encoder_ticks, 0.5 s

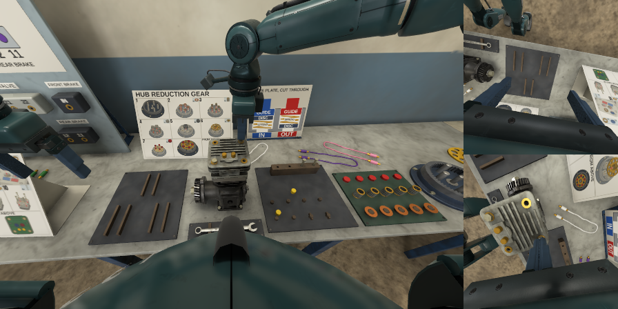R joints 125 13 -118 91 125 -74 157, 449 -27 1055, 0 0 -100, 100 -5 0, 0. L joints 94 87 -68 128 107 -110 44, 301 356 1079, 0 0 -100, 0 100 0, 110. Torso joints 394. Base. Head 0 46. Camera 110 0 1323, 70 0 -72, 0 -100 0
3470,2196,703,3082,3475,1210,3834,0,3113,3033,1278,3500,3263,795,2550,110,394,0,0,2048,2047,2569

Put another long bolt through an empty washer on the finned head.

3450,2317,753,3087,3416,1122,3365,25,3114,3033,1278,3499,3263,794,2550,110,393,0,0,2048,2046,2568
